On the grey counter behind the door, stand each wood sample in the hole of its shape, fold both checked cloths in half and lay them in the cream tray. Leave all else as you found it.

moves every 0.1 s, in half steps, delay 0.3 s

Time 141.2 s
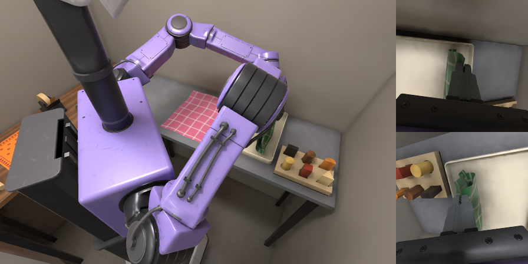C549 R560642377528595485417532545002e522552314 L583643419543589514578471445003e482575438

R439574531e530568526 L443572533
R442576530e529574525 L444576531
R445576529e526578526 L449576529
R450572527e520576524 L452572526
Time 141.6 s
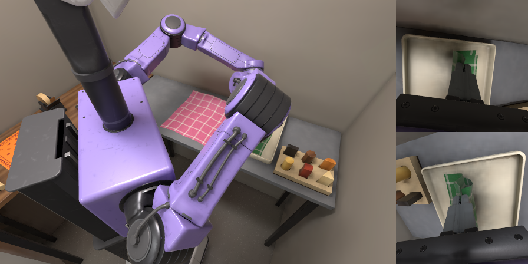C549 R551653382528595485417532545002e527560317 L574653424543589514578470445003e475577444

R457564521501500503518e516568520 L458562522500500500518
R470544516e510548513 L472542516
R482524508e506528507
R492510503
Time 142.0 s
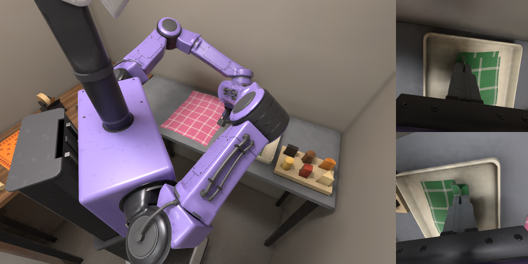C549 R543664386528595485417532545002e531571321 L566664429543589514578471445003e470581449

hold
hold
hold
R497482501502500501500 L497480501498498506500
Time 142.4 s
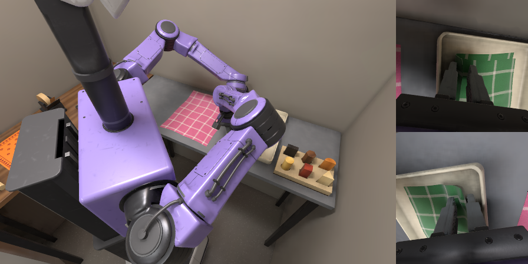C549 R539669388527595485416531545020e532577323 L562669431543589514578470445021e468584450

R497462501504500506500 L496456500495498511500
R495432502507500509500 L495422502494496519500
R494410500507500514504e516458461 L490396498492494525507
R498392495507492514500e518450451 L476384486490484524500
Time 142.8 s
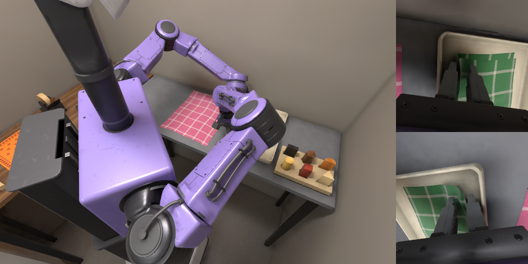C549 R539669388527595485416530545020e532577323 L562669431542590514579471446021e468583450

R501386487505482513514e522452442 L455388466489470521513
R511408468505458513500e539464421 L426416443490450520500
R517436449505436515500e555486404 L404446423489432521500
R523464438504424517500e563506394 L391470414487424521500
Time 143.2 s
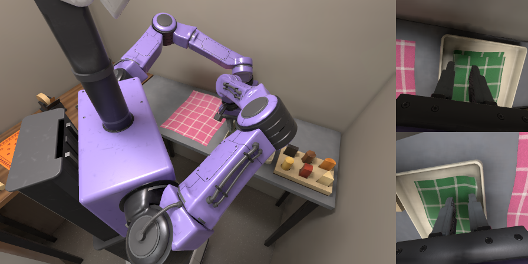C549 R538655388521597490414523545037e534571318 L560654431531594512584478451038e467577449

R524480436504422517500e559518399 L392484412485424520500
R520488446501434513500e547524418 L408490425487434516500
R514494460500448511503e533522440 L427494441488448512503
R508496475 L453498463492468510500
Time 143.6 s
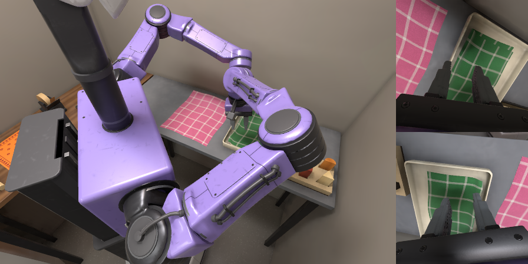C549 R541645381515599498403515517038e541567305 L546645420518597513597485482038e464569447

R505498487498484504500
hold
R501500498
hold
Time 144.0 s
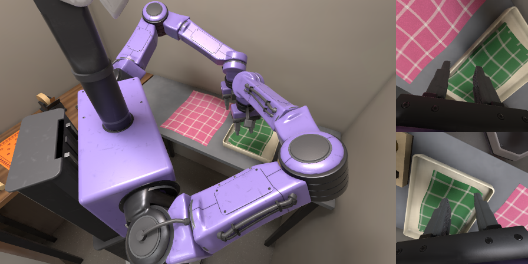C549 R543644375510600502401510490041e547570294 L536644411509599511599490509041e462567447

hold
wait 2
B501500503
B502500513
B505500529
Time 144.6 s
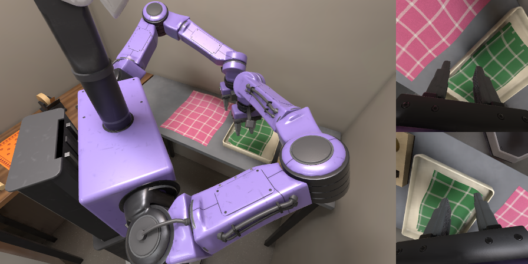C549 R543644375509600501401509489041e547570293 L535644410507599511599492511041e462567447

L498500504 B507500545
R498500505 L498500505500498500500 B509500557
B511501567
L496500503 B513501574
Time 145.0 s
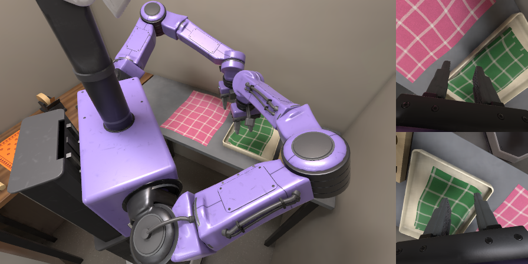C549 R542644380509600502402509484041e551570301 L531644415507599511598492516041e455567449

R499500502500498500500 B513501577
B512501577
B512501574
B511501567
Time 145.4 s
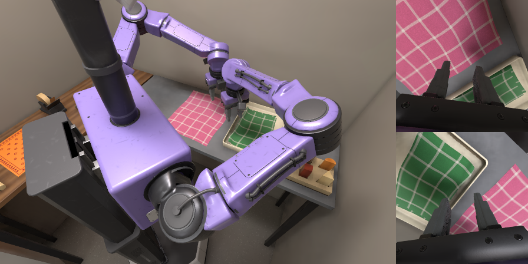C549 R534644398509600503406509468041e556570319 L518644431505599512594492533041e439567451

B510501557
B508500545
R502500496 L503498497 B505500530
B502500514
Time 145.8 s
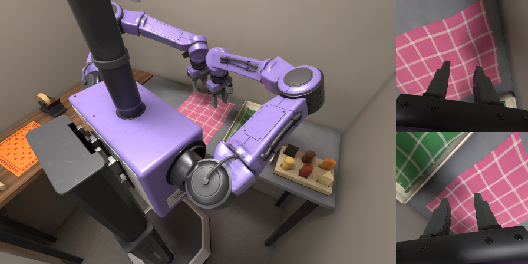C549 R521644418508600505415509448041e559570345 L498644447502599513585492552041e417567450

R504498495500502500500 L505498496
hold
hold
hold
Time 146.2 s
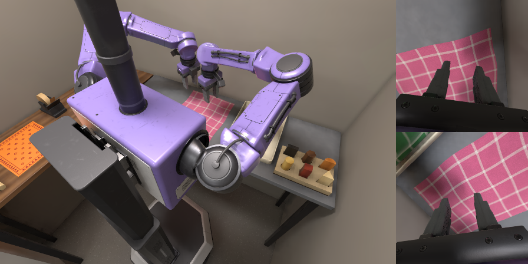C549 R513644426507600505421509440041e558570357 L488644453501599513580492559041e407567448

hold
hold
hold
R510504490497484502500 L487502487496484501500
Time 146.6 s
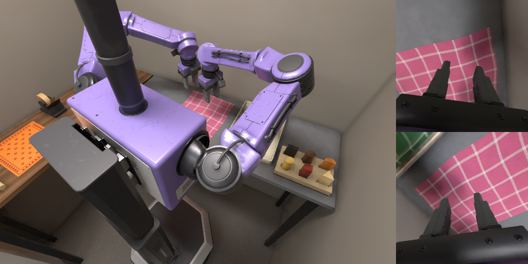C549 R514644425507600505420509441041e558570356 L489644452501599513580492559041e407567448

R521510481495466506500 L475510474490466500500
R532524473492442509500 L462524461482444499500
R538544468490430510500e552560473 L459544453478430497500
R535576470490440507500e545576483 L463576458480440497500
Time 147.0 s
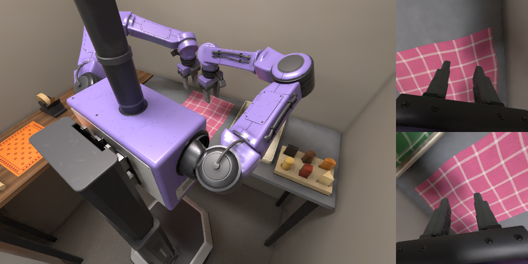C549 R514644425507600505422508438041e558570356 L488644451500599512578492562041e407567448

R527602476492460506500 L469602466486460498500
R519606483 L479604479493480498500
R511590489498492501500 L486588485
R507558492 L491556492
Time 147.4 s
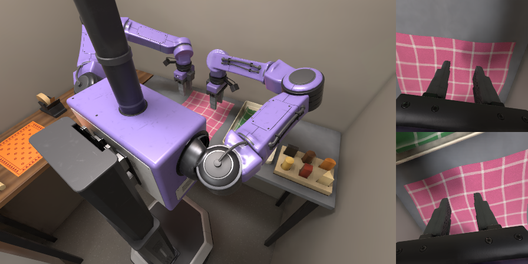C549 R520651420501600501445502416041e566578353 L482651445500600502555498584041e403571449

L495530494
hold
hold
hold
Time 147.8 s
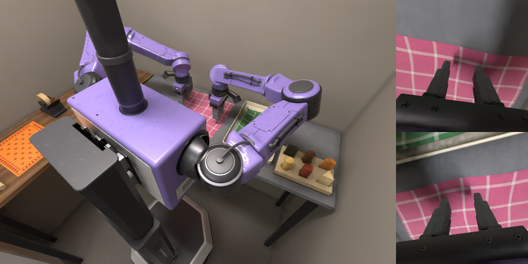C549 R522664419500600500450500413041e568586353 L480664443500600500550500587041e403578451

hold
R500502500 L500502500
R497516500 L499516498
R497532500 L496530498
R497542500 L496540498
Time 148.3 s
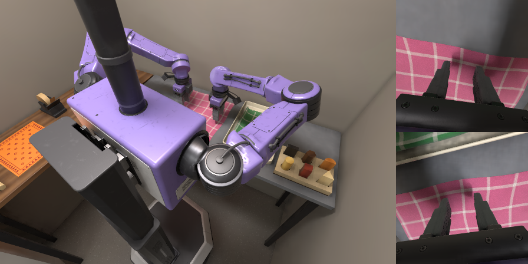C549 R522665419500600500450500413041e568587353 L480665443500600500550500587041e403578451

R497540500 L497538500
R499530498 L499530498
R499520498 L499520498
R500512500 L499512498
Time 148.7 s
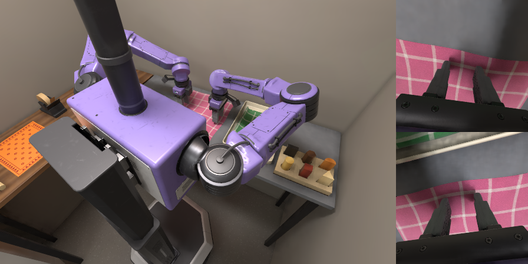C549 R521670419500600500450500413041e568588353 L480670442500600500550500587041e403580452

R500508500 L499508498
R500508500 L500508500
R500508500500500500497 L500508500498500501497
R500508500500500500496
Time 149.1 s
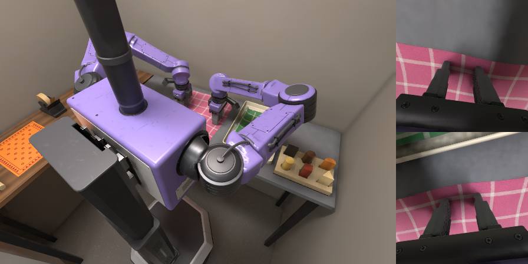C549 R521673418500600500450500413041e568590354 L479673442500600500550500587041e404581452

R501506502
L501506502
R501506502500500500490 L501506502500500500490
R501504502500500500490 L501506502500500500490
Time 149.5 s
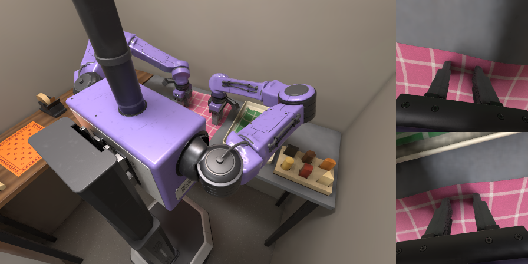C549 R521673418500600500450500413038e567590354 L479673442500600500550500587039e405581452

R501504502500500500490 L500506500500500500490
R501506502500500500490 L500506500500500500490
R501506502500500500490 L498506501500500500490
R501504502500500500491 L500506503498500501490
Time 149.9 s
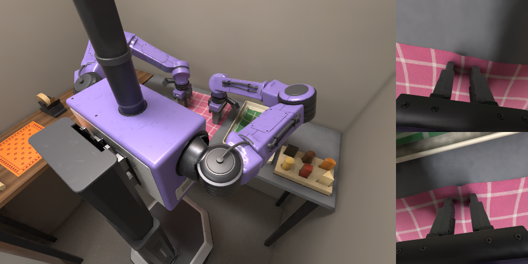C549 R521673418500600500450500413028e567590354 L479673442500600500550500587020e405581452

R501504502500500500495 L500506503498500501495
R501506502500500500495 L500506503498500501495
L500506503500500500500
hold
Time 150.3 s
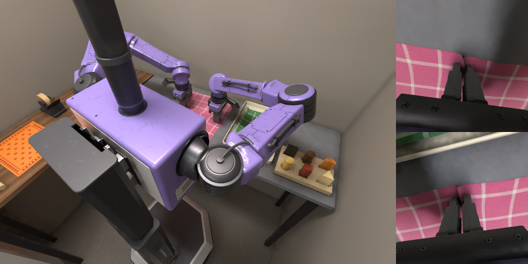C549 R521673418500600500450500413002e567590354 L479673442500600500550500587003e405581452

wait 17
L500508503
hold
L500506503
hold
hold
hold
hold
hold
hold
hold
L500508503
hold
L500506503
hold
hold
hold
hold
hold
hold
L500508503
hold
L500506503
hold
hold
hold
R502482503 L500484503
R502456503 L500458503
R502420503e505456484 L502422503
R502390499e504444479 L500392500
R500372497e500438480 L499372498
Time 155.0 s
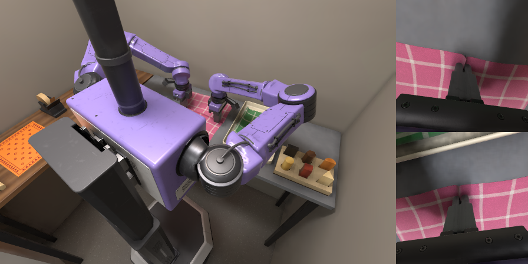C549 R521673418500600500450500413002e567590354 L479673442500600500550500587003e405581452

R500364497e496432478 L500364500
R502362499498502501500e493430478 L503362500500502500500
R502364493500506500500e491426472 L508364501501506502500
R510370477502518499500e497426457 L526368500504516502500
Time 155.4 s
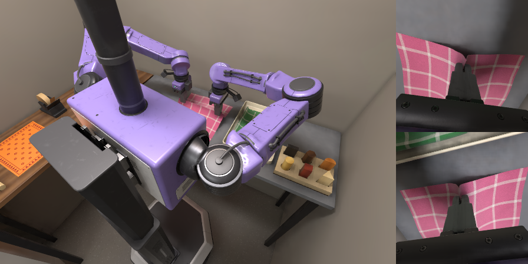C549 R521656419500600501450501413002e568580351 L479656442500600500550500587003e400574449

R517378459506530495500e502424440 L549378498511530504500
R527402436510548493500e509426420 L578400496518548504500
R533426422511560489500e511430409 L602426495525562503500
R534456416511568489500e508440408 L615454492527568502500
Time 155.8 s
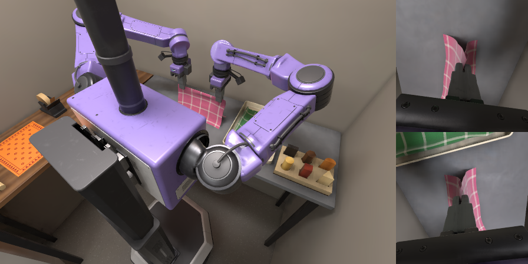C549 R522638418500600501448501415002e567572347 L481638443500600501552499585003e398568446

R531474418510568487500e504450416 L617474491527568499500
R525490430507558490500 L598490490523560497500
R517496447505546491500 L580496492518548497500
R510500467502528493500 L549500495512530496500
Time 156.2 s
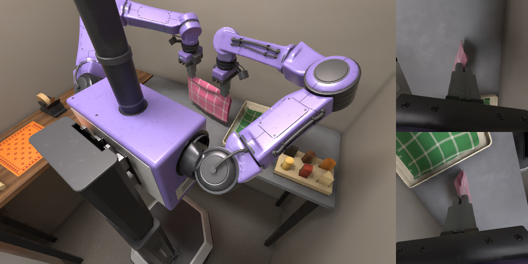C549 R526624408506600506427508432002e569561335 L494625443500599512574492567003e411559443

hold
R502500493499506498500
hold
hold
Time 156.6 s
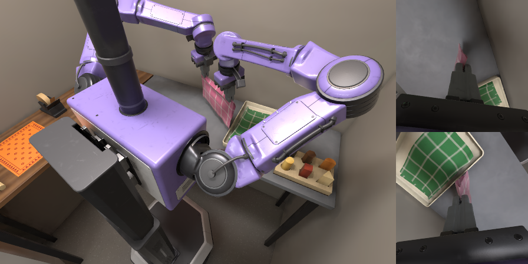C549 R529623398513599508412515455002e569556325 L507623441505598521589486543003e422556441

hold
B500500497
B500500485
B500500467
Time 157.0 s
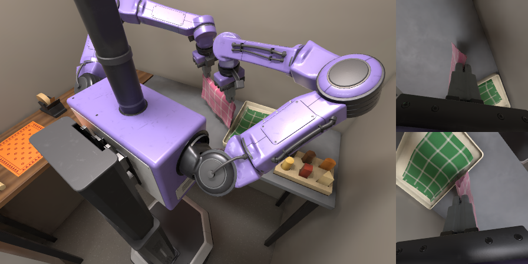C549 R530623398513599507411515457002e568555325 L508623441506597522590485541003e423556441

L503500498 B500500450
R505502496 B500500438
R503502494 B500500431
R501500496 L501500499500502500500 B500500430
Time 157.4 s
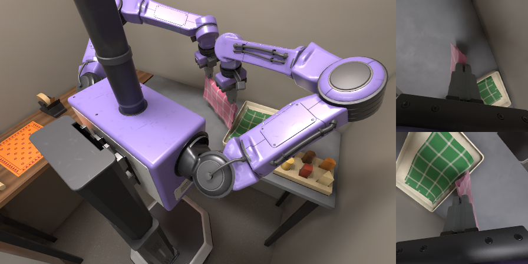C549 R532623395514599506409515460002e568555320 L512623439508597522591484537003e427557442

L500500500 B500500435
B500500445
L499500502500500500500 B500500460
R499500502 B500500478
